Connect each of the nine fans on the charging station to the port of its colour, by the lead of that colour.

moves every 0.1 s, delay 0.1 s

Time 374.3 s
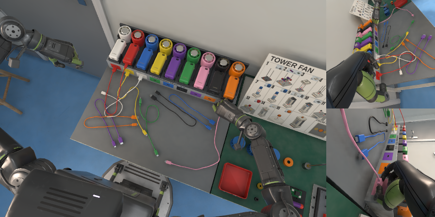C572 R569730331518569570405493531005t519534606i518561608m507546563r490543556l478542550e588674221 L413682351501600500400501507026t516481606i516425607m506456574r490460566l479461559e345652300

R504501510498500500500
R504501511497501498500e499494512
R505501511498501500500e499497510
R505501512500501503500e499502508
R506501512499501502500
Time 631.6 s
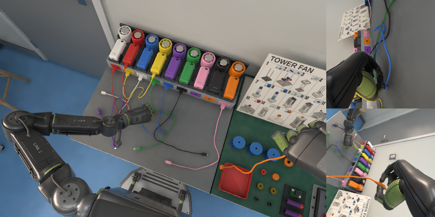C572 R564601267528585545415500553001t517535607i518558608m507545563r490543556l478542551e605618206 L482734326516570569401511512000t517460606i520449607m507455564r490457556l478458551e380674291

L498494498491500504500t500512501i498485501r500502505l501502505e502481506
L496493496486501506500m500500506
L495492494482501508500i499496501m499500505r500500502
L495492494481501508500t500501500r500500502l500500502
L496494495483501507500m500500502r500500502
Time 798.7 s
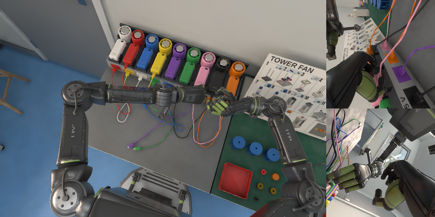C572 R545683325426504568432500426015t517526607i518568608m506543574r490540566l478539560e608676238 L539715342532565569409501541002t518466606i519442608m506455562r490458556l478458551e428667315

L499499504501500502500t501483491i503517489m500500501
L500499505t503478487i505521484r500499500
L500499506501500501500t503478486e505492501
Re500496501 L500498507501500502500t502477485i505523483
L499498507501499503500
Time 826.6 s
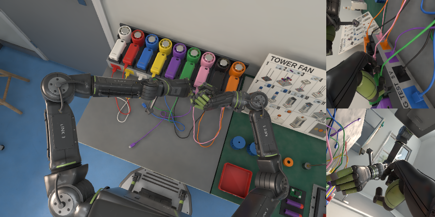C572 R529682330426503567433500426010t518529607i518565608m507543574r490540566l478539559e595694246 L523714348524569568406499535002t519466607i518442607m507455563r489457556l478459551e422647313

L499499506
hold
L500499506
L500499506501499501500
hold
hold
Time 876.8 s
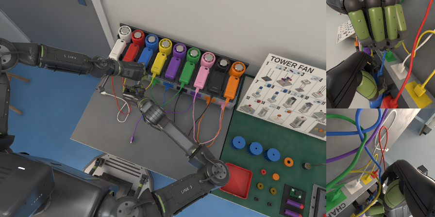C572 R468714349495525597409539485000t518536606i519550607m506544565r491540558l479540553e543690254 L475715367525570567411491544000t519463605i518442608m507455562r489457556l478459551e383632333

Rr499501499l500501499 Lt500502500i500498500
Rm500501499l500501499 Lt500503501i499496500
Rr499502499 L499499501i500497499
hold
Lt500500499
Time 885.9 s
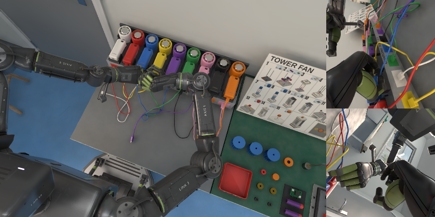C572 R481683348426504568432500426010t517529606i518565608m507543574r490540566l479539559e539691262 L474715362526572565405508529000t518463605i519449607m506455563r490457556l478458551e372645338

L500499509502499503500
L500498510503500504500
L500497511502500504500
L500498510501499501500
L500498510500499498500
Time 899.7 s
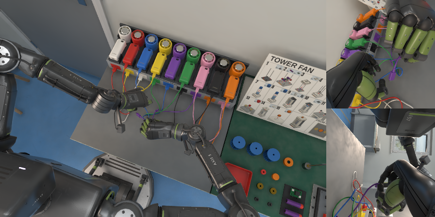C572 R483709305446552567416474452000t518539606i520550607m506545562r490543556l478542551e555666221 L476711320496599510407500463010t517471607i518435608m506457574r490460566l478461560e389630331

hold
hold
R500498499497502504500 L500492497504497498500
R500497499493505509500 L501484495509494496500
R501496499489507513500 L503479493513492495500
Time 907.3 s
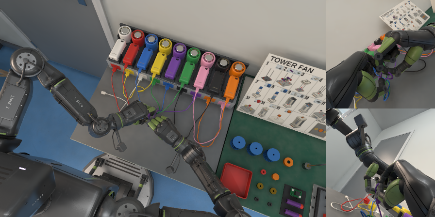C572 R485704304429536561469407520000t518540606i520550607m506545562r489543556l478542551e554671215 L487710310543589516429544445006t517468606i518437607m507457574r491460566l479461560e395649335

hold
Li500505500
Li501505500
Li501505500
Lt500499500i501505500
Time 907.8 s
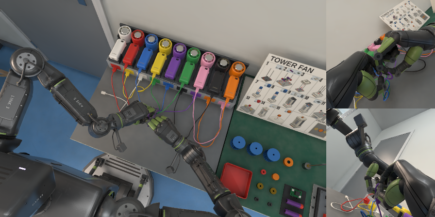C572 R485704304429536561469407520000t518540606i520550607m506545562r489543556l478542551e554671215 L487710310543589516429544445000t517463606i519445608m507457574r491460566l479461560e395649335

Lt500502500i500501500
Lt500497498i500504498m500500499r500500499l500500499
Lt500496498m500500498r500500498l500500498
Li501504498m500500497r500500497
Lt501495498l500500498
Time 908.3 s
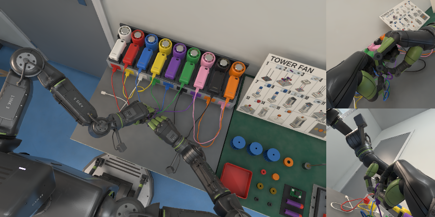C572 R485704304429536561469407520000t518540606i520550607m506545562r489543556l478542551e554671215 L487710310543589516429544445000t517463606i519447608m507457572r491460564l479461558e395649335

Li501505497m500500497r499499498l500499498
Lt501494497i501506496r499499498l500499498
Lt501493497i501507496m500500498r500499498l500499498
Rt501505497i501496497m500499503r500499502l500499501 Lt501493496m500499498r500499498l500499498
Rt500499499i499505499m500498507r500499503l501499503 Lt501492496i502508496m500499498r500499498l500499498
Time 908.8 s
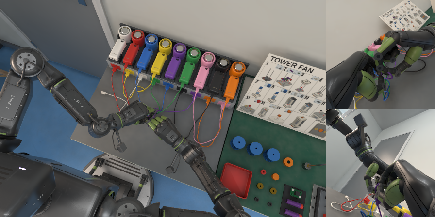C572 R485704304429536561469407520000t518539606i520550607m506545563r490543556l478542551e554671215 L487710310543589516429544445000t518463606i519447608m507456568r490459561l478460555e395649335

Rt500494500i498510500m500500508r500498508l501498507
Rt500493501i498511501m500500509r500499505l501499504 Lt501490495i501509494m500500498r500499498l501500498
Rt500494501i498507501m500500502
R500498499t500498500m500500502r500500502l500500502 Lt501489494i499510493m500500498r500499498
R509494498i499500500m500500502
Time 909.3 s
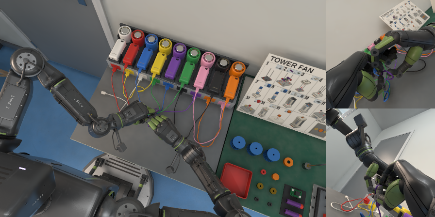C572 R485704304429536561469407520005t518533606i518562608m507544572r490541563l478540557e554671215 L487710310543589516429544445000t517463606i520447608m507456565r490458558l479459553e395649335

R518490498501500498500i500499500m500500502r500500502 Lt502488493i501512492m500499498r500499498l500499499
R520488496505498493500r500500502l501500501
R518487495509495487500t500499500i500501500 L499498500t502490495l500499499
R512490495512493482500i500501500r500499501l501500501 L500497504503504504500m500500499
R505494496511494483500 L501496506505507507500
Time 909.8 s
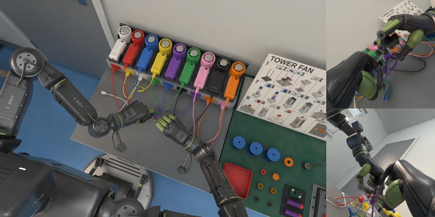C572 R494699303432540561456411509005t518532606i518562608m507544574r490541566l479540559e554668210 L487710310542589516428544446000t517460605i520450607m507455563r490457557l479458551e395649335

R501497498506497491500 Lt502490495
L499499500
hold
Lt502493497i501507496m500499498r499499498l499499498
Rt500505500i501495500 Lt501498499i500502498m500499497
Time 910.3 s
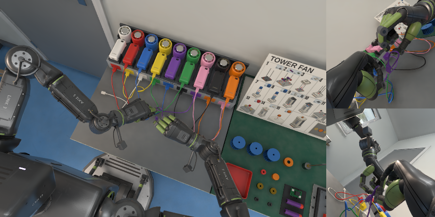C572 R495698302434543562445416500006t518532606i518562608m507544574r490540566l479539559e554667209 L488710312538591517423542452000t517459605i520450607m507455562r490457556l478458551e394645335

Lt501500500i500500499m499500500r500500499l500501500
Ri500495500 Lm500501504r500501502l501502502
Rt500502500i500495500 Lm500502505r500502504l501502504
Ri500495500 Lm500501505l501501503
Rt500497500i501495500 Lr500501503l501501502
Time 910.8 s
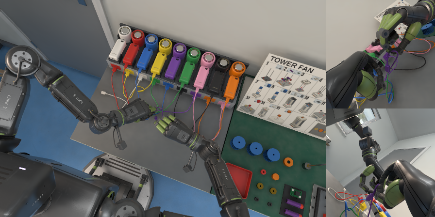C572 R495698302434543562445416500000t518537607i519555608m507544574r490540566l479539559e554667209 L488710312538591517423542452000t517460605i519449607m507456565r490458558l478459553e394645335

Rt500496500i501495499 Lm500500502l501500501
Ri501495499
Rt500502499i500499499 Lm500500501l500500501
Rt500506498i500497498m500500499r500500498l500500499
Rt501510496i501495496m500500497r500500497l500500497
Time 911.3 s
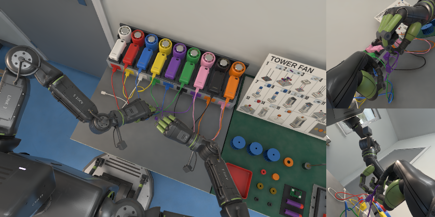C572 R495698302434543562446416500000t517535606i519550607m507544574r490540566l479539559e554667209 L488710312538591517423542452000t517460605i519449607m506456568r490458560l478460555e394645335

Rt501510495i502493495
Rm500500497r500500497l501500497
Rt501509496i502492495m500500497r500500497
Rm500500497l501501498
Rm500500497r500500497l500500498
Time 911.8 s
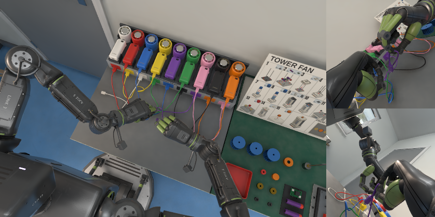C572 R495698302434543562446416500000t518536606i519550608m507544569r490540561l479540555e554667209 L488710312538591517423542452000t517460605i519449607m506456568r490458560l478460555e394645335

Rm500500497l500500498
Rm500500497r500501497l500500498 L500498498498498499500i500501500m500500501r500500501
Rm500500497l500501498 L501498497495494497500t500501500i500498500m500500502r500500502l501500502
Rm500500497r500501498 L504498495491489494500t500505501i499493501m500501504l501502503
Rm500501498r500501499l500501499 L506497493487486491500t500506501i499492501m500501504r500500502
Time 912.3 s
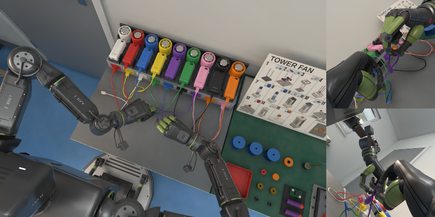C572 R495698302434543562445416500000t518536606i519550608m507544564r490541557l478541552e554667209 L489709311541590514430541442000t517462606i519446608m506456570r490458562l479461556e396648335

Rr500501499l500501499 L507497492485484490500t500507500i499491500m500501503r500500502l500501502e511521500
Rr500501499 L506498492485483490500t500504500m500500502r500500502e515520497
Rr500501499 L505498493487485492500t500503500i499496500m500499502r500500502
Rt501510495r499502499 L504498494490489494500l500499501
L502498496494493496500r500501501
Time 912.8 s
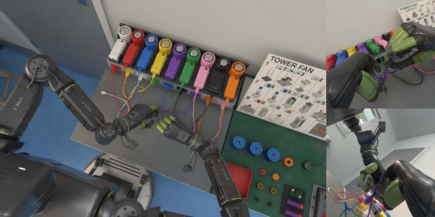C572 R495698302434543562446416500000t518537606i519550608m507545563r490542556l478542551e554667209 L493708307553585504456532416007t517469606i518436608m506457574r490459565l478461559e402659334

Lr500501501
hold
L499499500500500499500
hold
L499499500500500500500
L500499499
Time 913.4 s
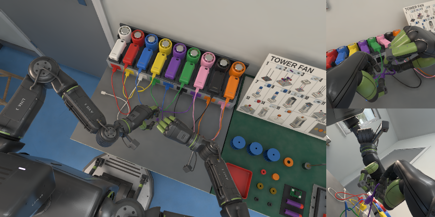C572 R495698302434543562446416500000t518537606i519550608m507545563r489543556l478542551e554667209 L494708306555584504459531414008t517469606i518436608m506456574r490460566l478461559e402660334

L503500499
L505500499
L505500499
L504500499
hold
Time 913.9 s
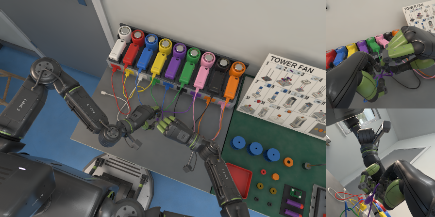C572 R495698302434543562446416500000t518537606i519550608m507545563r489543556l478542551e554667209 L496709306554584504459531414008t517469606i518436608m506456574r490460566l478461559e404661333

hold
Lt501495501i501505500
hold
Lt500496500i501505500
Li500505500
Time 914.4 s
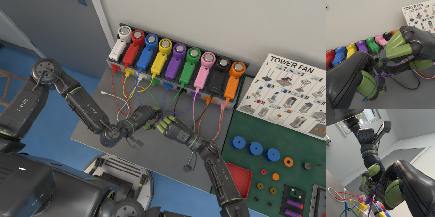C572 R495698302434543562446416500000t518537606i519550608m507545563r489543556l478542551e554667209 L497709306554584504459531414001t518465607i518441608m506456574r490460566l478461559e404661333

Lt500502499i500501499
Lt501499498i501504497m500500499r500500499
Lt501494496i502508495m500500497r500500497l501500497
Lt501490494i502510494
Lm500500497r500500497
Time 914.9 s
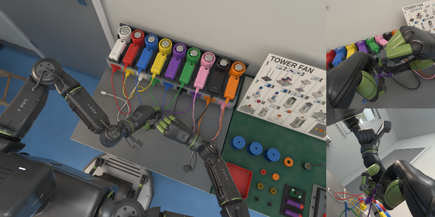C572 R495698302434543562446416500000t518537606i519550608m507545563r489543556l478542551e554667209 L497709306554584504459531414002t518466606i519442608m507456572r490460563l479461557e404661333

Lt501488494i502512494m500500497r500500497l501499498
Lm500500497l501499498
Lm500500497r500500497l500500498
Lt501491496i497507496m500500497l500500498
Lt500493497i496505498
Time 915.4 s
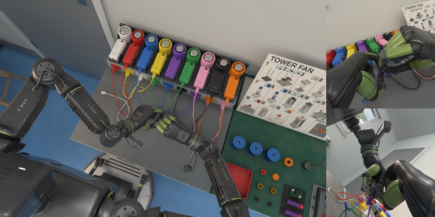C572 R495698302434543562446416500000t518537606i519550608m507545563r489543556l478542551e554667209 L497709306554584504459531414000t518462604i523448606m507456567r490460559l479460554e404661333

Lt500497499i496502499m500500501r500500501l500500501
Lt500504501i498495501m500500505r500500503l500500503
Lt500508503i498489501m500500507r500501504l500501503
Lt500509503i498489501r500501503
Lt500507501r500500502l500500502
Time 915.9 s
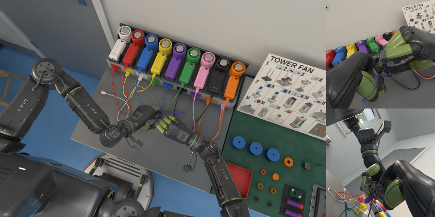C572 R495698302434543562446416500000t518537606i519550608m507545563r489543556l478542551e554667209 L497709306554584504459531414006t517469607i518438608m507456573r490461563l478461556e404661333

Li500498500m500500501r500500502l500500502
Lt500500499
Lr500500502l500500502
L498502500r500499501
L498504502r500499501l501500501
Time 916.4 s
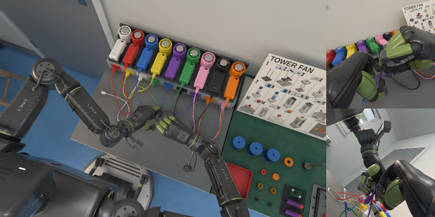C572 R495698302434543562446416500000t518537606i519550608m507545563r489543556l478542551e554667209 L497709306554584504459531414010t517471606i518435608m507456574r490460566l478461559e404661333

L498505502
L498504502
hold
hold
hold
L498499498e502498500
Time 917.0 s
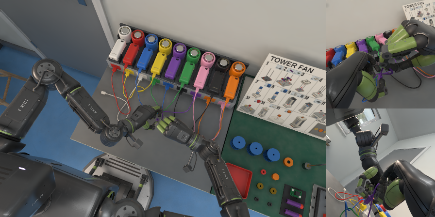C572 R495698302434543562446416500000t518537606i519550608m507545563r489543556l478542551e554667209 L496711307554584504459531414010t517471606i518435608m507456574r490460566l479461560e404662334

L498499497t500495500i500505500e503498498
L498499498e502498499
Li500505500
Lt500498500i501505500
Lt500501500i500501500
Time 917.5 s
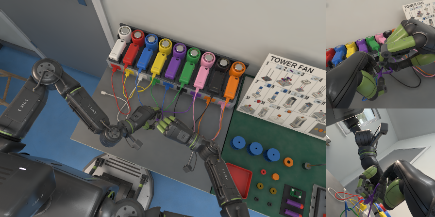C572 R495698302434543562446416500000t518537606i519550608m507545563r489543556l478542551e554667209 L496711307554584504459531414003t517466607i518441608m507456574r490460566l479461560e404661333

Lt501499498i501504498m500500499r500500499l500500499
Lt501494495i501507495m500500497r500500497l500500497
Lt501490494i502510494
L499499499t501491496i502509495m500500497r500500497l501500497
Lt501489495i502511494m500500497r500500497l501499498
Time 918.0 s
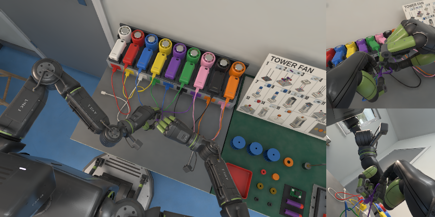C572 R495698302434543562446416500000t518537606i519550608m507545563r489543556l478542551e554667209 L496711307554584504459531414002t518466605i519442607m507456571r491460563l479461557e404661333

Lm500500497l501499498
Lm500500497r500500497l500500498
Lm500500497l500500498
Lm500500497r499500497l500500498
Rt501506497i501496496m500500502r500499502l500499501
Rt500500499i499505499m500497504r500499503l501499503 Lm500499497r500499498l500499498
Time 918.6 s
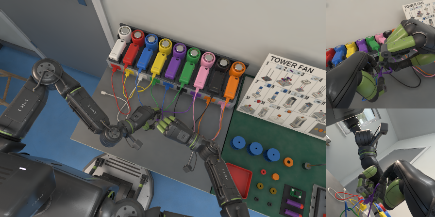C572 R495698302434543562446416500000t518537606i519550608m507545563r489543556l478542551e554667209 L496711306554584504459531414002t518466606i518442608m507456565r490460558l479460553e404662333

Rt500496500i499511500m499499509r500498508l501497506
Rt500494501i499511501r500499505l501498507
Ri499508501m500501505 Lr499499499l500499499
Rt500498500i499503500m500500502r500500502
Rm500500502
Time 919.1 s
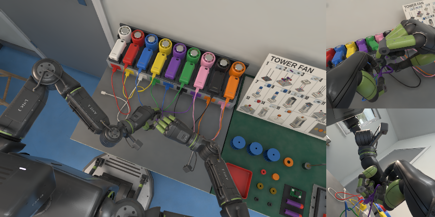C572 R495698302434543562446416500006t518532606i518562608m506544573r490541563l479539559e554667209 L496711306554584504459531414002t518466606i518442608m507455563r490459556l478458551e404662333

R501499499i500499500r500500502 Lr500498499
R510501496
R518502493501499498500i500499500
R520501492506497492500i500501500r500499501
R517498494511494486500t500499500 L499499500500501501500
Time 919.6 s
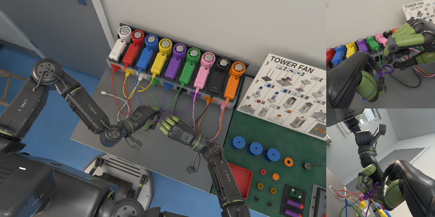C572 R501699300435543562443418498006t517532606i518562608m506543574r490541565l479539559e553666207 L496711306554584504459531414002t518466606i518442608m507455563r490457555l478458551e404662333

R511494497515492481500 L498497503502505504500
R506492499516491479500i500501500 L498495507505509509500
R503492499517491478500 L499494510507514514500
R503492498517491478500t500499501 L500493512509517516500e493466499
R503492498517491478500 L499492512509519518500e495463496
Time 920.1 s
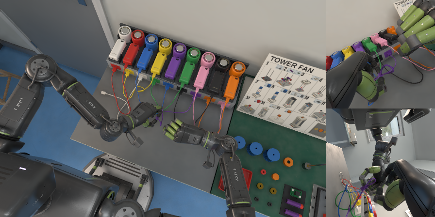C572 R506697299441547565422444470008t517531606i518564608m506544574r490540566l479539559e553665207 L496711309543590503444529423002t518466606i518442608m507455563r490457555l478458551e401655334

R503492500517491479500t500498500i500501500 L499492512509519519500e498465493
R503489505518491481500 L499493513510519518500e502467490
R503486512519490484500 L499494512510520518500
R503482524519490492500 L500494513510520518500
R503480536518491502500 L501496514511520516500
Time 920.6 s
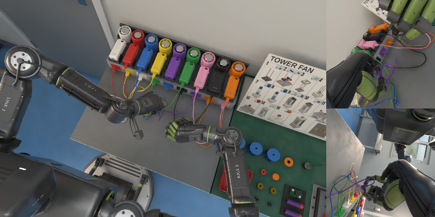C572 R509691303445542572419494442010t517529606i518565608m506544574r490540566l479539559e554663213 L495707318509599512410513458002t518466606i518442608m507455563r490457555l478458551e402634329

R503482543515491508500 L503500518514520512500e508497495
R504486545513492509500e499504552 L505503521517521508500e505507501
R505491545512493510500 L506506524519521504500e502511504
R506495544510494509500 L507508525519520501500e502510503
R506498536508495507500 L508509525519520499500e501510503
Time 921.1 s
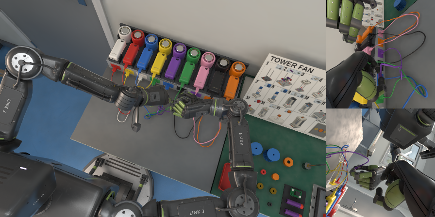C572 R512683327429513570430500429010t517529606i518565608m506544574r490540566l479539559e553667242 L498709330502592540400504497002t518466606i518442608m507455563r490457555l478458551e404635328

R504498525506497505500 L508508525519520499500e500513505
R502499512503499503500 L508509525519520499500e497519508
L507509524517519499500e495522509
L505507520514516499500e497516506
L504505515511511499500
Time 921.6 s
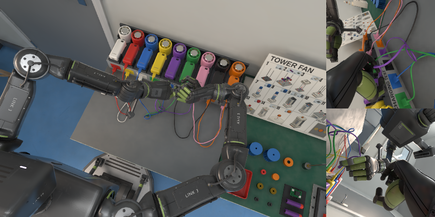C572 R514682337426503567433500426010t517529606i518565608m506544574r490540566l479539559e550669252 L503714345523574563406499535002t518466606i518442608m507455563r490457555l478458551e402644332

L501502508506506499500
hold
L499498500500500500500
hold
hold
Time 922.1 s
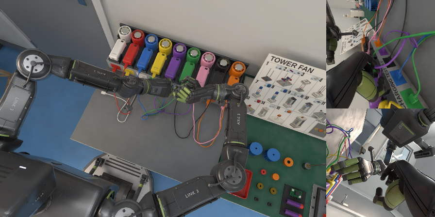C572 R514682337426503567433500426010t517529606i518565608m506544574r490540566l479539559e550669251 L505715348528569567409497542002t518466606i518442608m507455563r490457555l478458551e402645332

L502498506502500498500
L504498513504501496500
L503499511
L501499504502500499500
R498498499 L500498500
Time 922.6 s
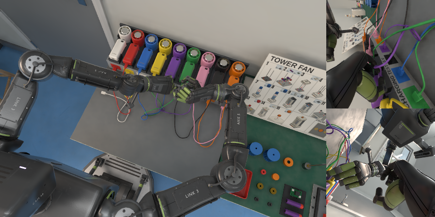C572 R514682337426503567433500426010t517529606i518565608m506544574r490540566l479539559e550669251 L507715353531565569410498543002t518466606i518442608m507455563r490457555l478458551e402648333

hold
hold
hold
L499498500
L499498501
L499499501
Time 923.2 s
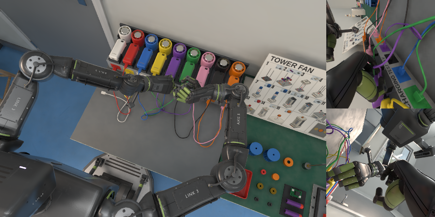C572 R513682337426503567433500426010t517529606i518565608m506544574r490540566l479539559e550669251 L507714353531565569409498542002t518466606i518442608m507455563r490457555l478458551e402648333

L499499501
L499499502
L499499503
hold
hold
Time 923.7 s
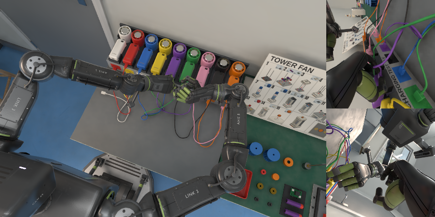C572 R513682337426503567433500426010t517529606i518565608m506544574r490540566l479539559e550669251 L507714353531565569410498543002t519466606i518442607m507455563r490457555l478458551e402648333

L499499503500500501500t500487494i503514492r500500501
L499498505t501480488i505520486l500500501
L499498506501499501500t501477486i505522484
L499499507501499502500
L499499508501500502500r500500499
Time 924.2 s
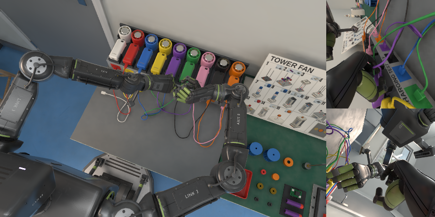C572 R513682336426503567433500426010t517529606i518565608m506544574r490540566l479539559e550669252 L507714354530565569410496543002t519466606i519442607m507455563r490457557l478458551e403646332

L499499508502500502500l500500499
L499499508501499501500e502501499
L498499506e498506502
L498499505e498506502
L498499504501499501500e502503500
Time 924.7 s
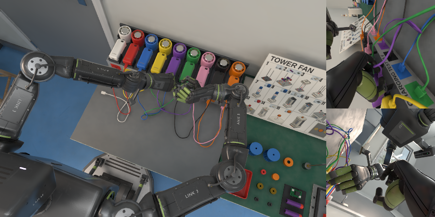C572 R513682337426503567433500426010t517529606i518565608m506544574r490540566l479539559e550669252 L507714356529565570410494543002t518466606i519442608m507455563r490457556l478458551e404647332

hold
hold
L498499501
L498499498
L498499496
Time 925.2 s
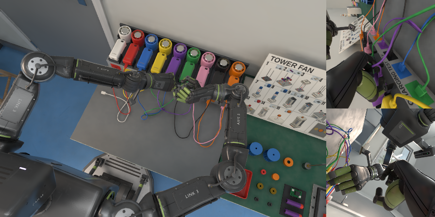C572 R514682337426503567433500426010t517529606i518565608m506544574r490540566l479539559e550669252 L507714356528565571410493542002t518466607i519442608m507455563r490457556l478458551e404647332

L497498493
hold
L498499495
hold
hold
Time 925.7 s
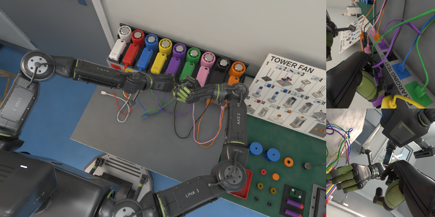C572 R514682337426503567433500426010t517529606i518565608m506544574r490540566l479539559e550669251 L507714355528565571409493542002t518465607i519442608m507455563r490457556l478458551e403647332

L499499500
L499498503
L499498504
L499499503t502482489i504518488
L498499500500500500500t500493497i501507497
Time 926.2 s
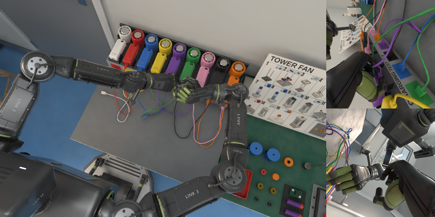C572 R513682336426503567433500426010t517529606i518565608m506544574r490540566l479539559e550669251 L507714355528565571410493542002t518465607i518442608m507455563r490457556l478458551e404647332

L498499498t500501500i500499500
L498499497t500503500i500497500
Lt500505500i500495500
Lt499511501i499489499m500501505r500502504l501502504
L498497497t500507500i499492499m500502507r500501504l500501503
